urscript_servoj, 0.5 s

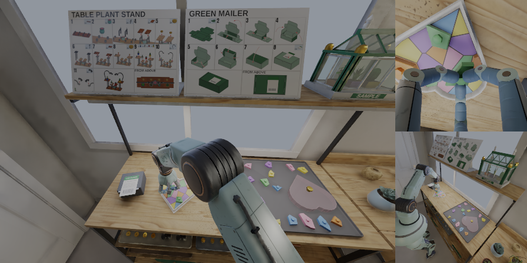R joints -40 48 79 -5 50 -37, 450 389 52, 0 -1 -100, 17 99 -1, 9, tips 0 -12 131, 11 5 131, -12 6 131. Torso joints 313. Base. Camera 57 216 722, 81 5 -58, 6 -100 0
servoj([-0.7062, 0.8464, 1.3729, -0.0805, 0.8698, -0.6421])
rq_move(238)
set_thumb([0.000, -0.012, 0.131])
set_index([0.011, 0.005, 0.131])
set_middle([-0.012, 0.006, 0.131])
set_torso([0.313])
set_base([0.000, 0.000, 0.0000])

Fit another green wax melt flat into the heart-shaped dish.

servoj([-0.7075, 0.8618, 1.3670, -0.0802, 0.8500, -0.6511])
rq_move(255)
set_thumb([0.000, -0.010, 0.129])
set_index([0.002, 0.003, 0.126])
set_middle([-0.003, 0.004, 0.126])
